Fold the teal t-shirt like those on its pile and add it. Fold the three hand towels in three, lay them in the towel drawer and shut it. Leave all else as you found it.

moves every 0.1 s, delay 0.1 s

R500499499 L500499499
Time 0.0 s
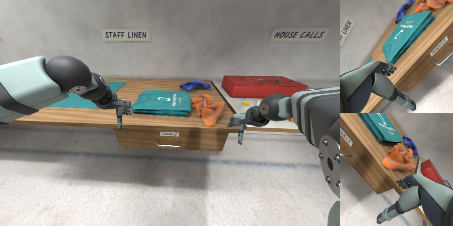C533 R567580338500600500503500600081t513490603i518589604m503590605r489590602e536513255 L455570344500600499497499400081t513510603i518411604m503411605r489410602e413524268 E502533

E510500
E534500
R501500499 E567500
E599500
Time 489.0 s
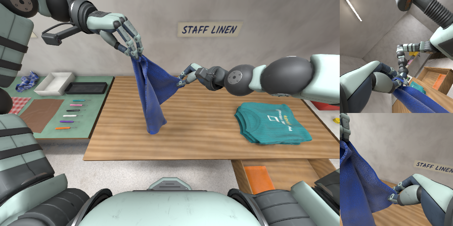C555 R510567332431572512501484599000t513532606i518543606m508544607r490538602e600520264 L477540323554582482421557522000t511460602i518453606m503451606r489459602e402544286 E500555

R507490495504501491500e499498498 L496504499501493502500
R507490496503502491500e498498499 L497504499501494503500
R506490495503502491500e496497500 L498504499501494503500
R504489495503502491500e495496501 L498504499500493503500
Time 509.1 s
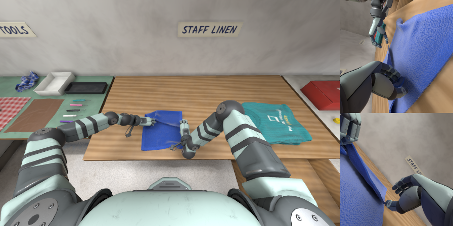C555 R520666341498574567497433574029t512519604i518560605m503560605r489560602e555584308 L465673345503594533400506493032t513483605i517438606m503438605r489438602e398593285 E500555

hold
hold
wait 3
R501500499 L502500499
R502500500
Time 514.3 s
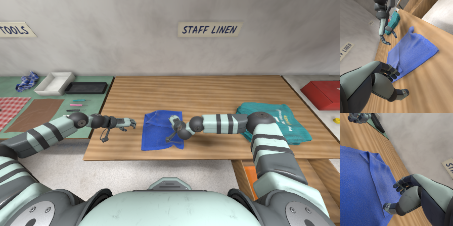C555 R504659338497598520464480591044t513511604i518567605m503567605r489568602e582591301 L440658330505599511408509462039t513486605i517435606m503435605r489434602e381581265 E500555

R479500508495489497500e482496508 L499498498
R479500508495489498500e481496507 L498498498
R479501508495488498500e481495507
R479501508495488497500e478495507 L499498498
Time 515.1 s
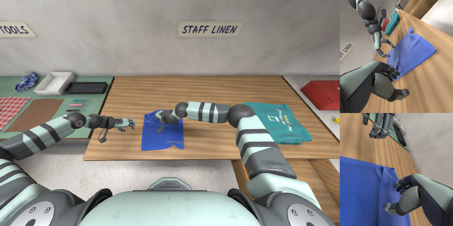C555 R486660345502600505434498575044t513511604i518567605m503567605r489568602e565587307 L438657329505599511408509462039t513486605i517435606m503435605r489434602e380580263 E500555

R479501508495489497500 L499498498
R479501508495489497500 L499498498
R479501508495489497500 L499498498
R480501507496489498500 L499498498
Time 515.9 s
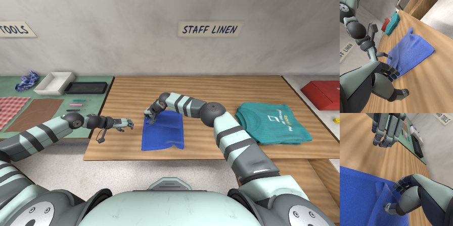C555 R469663352509599495416510554044t513511604i518567605m503567605r489568602e539586306 L437656328505599511408509462039t513486605i517435606m503435605r489434602e380580262 E500555

R496511503
R496511502
R497509500500500500500
R500508499
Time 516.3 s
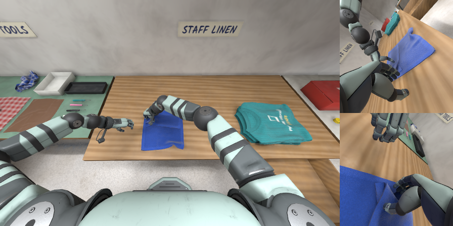C555 R467668353509599495416510554044t513511604i518567605m503567605r489568602e534588304 L437656328505599511408509462039t513486605i517435606m503435605r489434602e380580262 E500555

R502507499
R502506499
R501503498
hold
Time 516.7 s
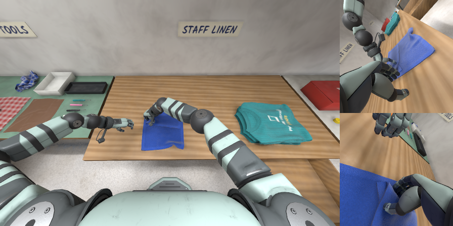C555 R467671354509599495416510554044t513511604i518567605m503567605r489568602e531591303 L437656328505599511408509462039t513486605i517435606m503435605r489434602e380580262 E500555

hold
hold
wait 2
R502499498
hold
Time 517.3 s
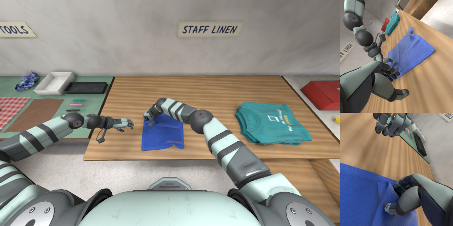C555 R467672353509599495416510554044t513511604i518567605m503567605r489568602e531591303 L437656328505599511408509462039t513486605i517435606m503435605r489434602e380580262 E500555

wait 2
R502499498t500503500i500497500m500497500r500497500
Rt500510499i500495500m500498500r500494500
Rt501520497i499490499m500495499
Rt502525494i499487498m500493499r500496500
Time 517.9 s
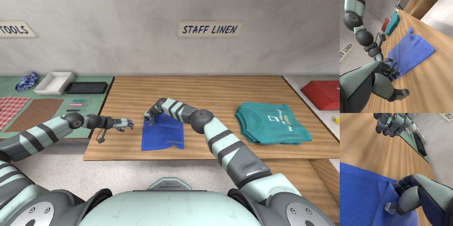C555 R467672353509599495416510554038t513514604i518565605m503565605r489565602e532591303 L437656328505599511408509462039t513486605i517435606m503435605r489434602e380580262 E500555

Rt502522493i500487497m500491498r500496500
Rt501511497i500492498m500493499r500494500
Rt500502501i500496500m500495500r500493500
Rt499497502i500498501m500498501r500494500
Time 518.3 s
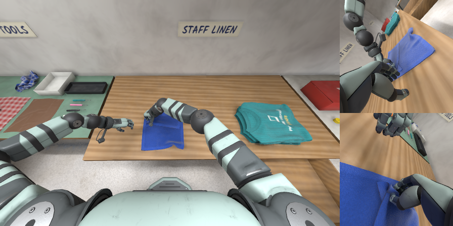C555 R467672353509599495416510554006t514536600i517553603m503556603r489558602e532591303 L437656328505599511408509462039t513486605i517435606m503435605r489434602e380580262 E500555

Rt499500501i500496500m500498501r500495500
Rt499499501m500498500r500496500
Rt500505499i500494498m500496499r500497500
Rt500504499i500495499r500497500
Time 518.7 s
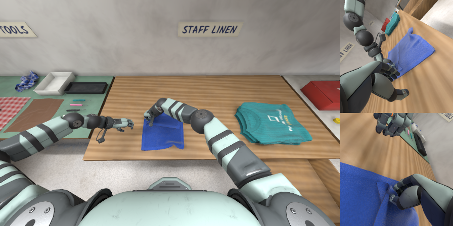C555 R467672353509599495416510554006t514535601i517552604m503554604r489551602e532591303 L437656328505599511408509462039t513486605i517435606m503435605r489434602e380580262 E500555

Rt501512495i500491497m500495498
Rt502517492i499487495m501494498
R501500498t502518491i499486495m501493498r500499500
Rt502518491r500499500
Rt502518491i500485495m500494498r500498500
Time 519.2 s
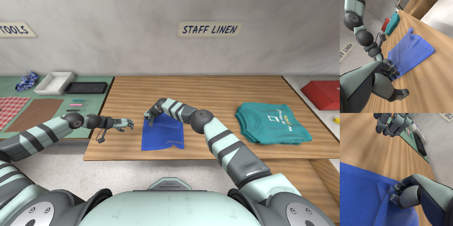C555 R467672353509599495416510554003t514536602i517551605m504550604r489548602e532591303 L437656328505599511408509462039t513486605i517435606m503435605r489434602e380580262 E500555

Rt502519490i500484494m500494498
Rt502520490m500493498r500498500
hold
Ri500484494
Ri500483494m500493497r500499500
hold
Rt502521489i499483493r500499500
Rt502522489m500492497r500499500
R502497499i498483493
R502493499r500499500
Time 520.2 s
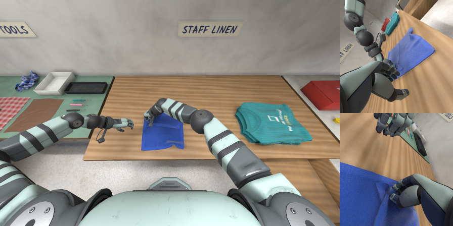C555 R467672353509599495416510554002t515536602i519551605m503549605r489546602e532591303 L437656328505599511408509462039t513486605i517435606m503435605r489434602e380580262 E500555

R502490499i498482493r500499500
R502488499r500499500
R503488499t502523488
R503489499m501492496r500499500
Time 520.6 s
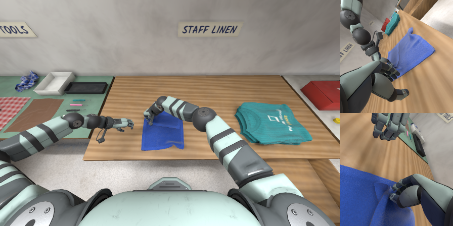C555 R467668354509599495416510554002t515535603i520551606m503549605r489545602e533589304 L437656328505599511408509462039t513486605i517435606m503435605r489434602e380580262 E500555

R503490500501500503500e510500502
R503490500504500507500e522504505
R504491500506500509500e528505505
R504491500507500510500i497481492e529507503
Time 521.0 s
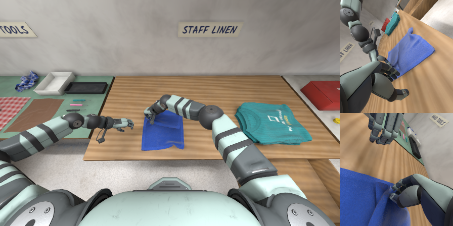C555 R468664354501600500416501554002t515536602i520551606m503549605r489544603e543588306 L437656328505599511408509462039t513486605i517435606m503435605r489434602e380580262 E500555

R504492500507500511500
R503492500506500511500
R503491501507500510500m501491496
R504492501507500510500
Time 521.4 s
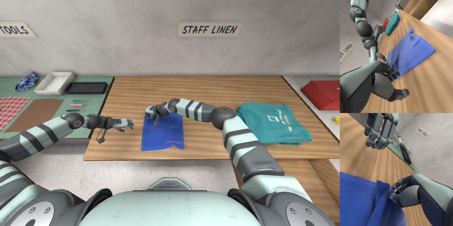C555 R469661355487599508417485554002t516536602i522551606m503550605r489544603e552591307 L437656328505599511408509462039t513486605i517435606m503435605r489434602e380580262 E500555

R504492500507500511500
R504492501507500511500
R503494500505500508500
R502496500
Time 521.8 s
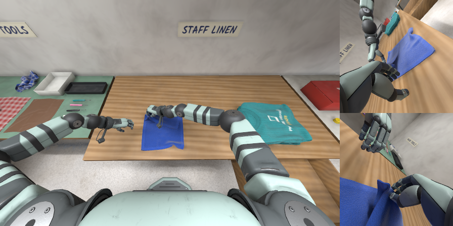C555 R469658356473595518421468552002t516537602i522552606m503550605r489544603e561594305 L437656328505599511408509462039t513486605i517435606m503435605r489434602e380580262 E500555

hold
hold
hold
hold
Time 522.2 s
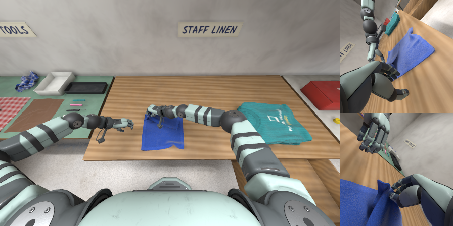C555 R469657356472594519421466551002t516537602i522552606m503550605r489544603e563595305 L437657328505599511408509462039t513486605i517435606m503435605r489434602e380580262 E500555

hold
R501500499
R500500499
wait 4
R501495496502498503500 L499498499500503500500
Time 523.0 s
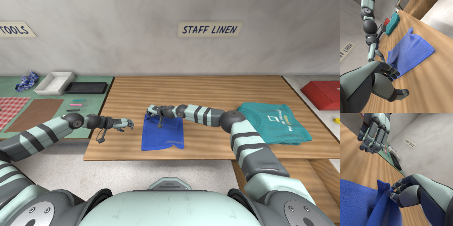C555 R469658356472594519421466551002t516537602i522552606m503550605r489544603e562595305 L437656328505599511408509462039t513486605i517435606m503435605r489434602e380580262 E500555

R500492493503496505500 L497496500500506500500
R500491491503495505500 L496495501500507500500
R499491491503495505500 L496495501501507500500
R499491492502495505500 L496496501500507500500
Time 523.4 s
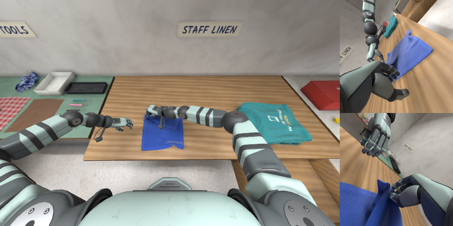C555 R469655354466592520421460546002t516537602i522552606m503550606r489544603e565595305 L436655329506599511405509469039t513486605i517435606m503435605r489434602e380579263 E500555

R499491492502495505500 L496496501500507500500e503503507
R499490492503496505500 L496496502500507500500
R499491492503496505500 L496496501500507500500
R499491492503495505500 L496495501500507501500
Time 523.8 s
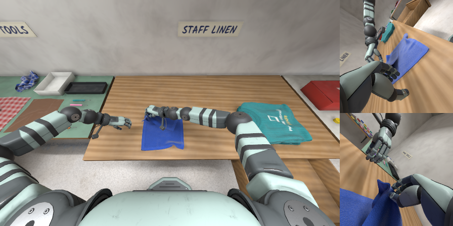C555 R468651351458588521421453539001t516537602i522552606m503550606r489544603e568596304 L433654330507599510403509479039t513486605i517435606m503435605r489434602e381579265 E500555

R499492492503495505500 L497496501500507501500
R500495494 L498497501
hold
R501499499500500501500 L501499499
